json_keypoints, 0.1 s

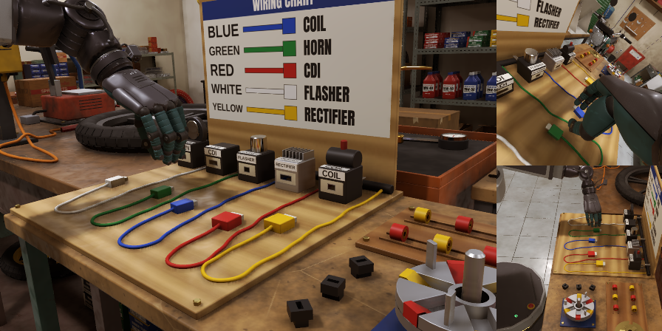R 540 -309 81, 11 -5 -99, -9 -100 4, 29, tips 15 25 122, 21 69 123, 4 69 122, -12 70 120, -28 72 107. Camera -24 -729 237, 87 43 -26, 43 -90 -5
{"arm": {"points": [526.8, -303.0, 199.9, 542.0, -284.7, 79.8, 537.6, -333.1, 81.7], "thumb": [14.7, 25.5, 121.7], "index": [21.2, 69.2, 122.6], "middle": [4.0, 69.1, 122.5], "ring": [-12.4, 70.1, 119.8], "little": [-27.7, 71.9, 107.5]}}

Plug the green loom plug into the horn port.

{"arm": {"points": [533.2, -282.6, 177.2, 551.5, -263.9, 57.6, 541.6, -311.8, 58.6], "thumb": [14.7, 25.2, 121.8], "index": [21.2, 69.3, 122.6], "middle": [4.1, 69.5, 122.3]}}
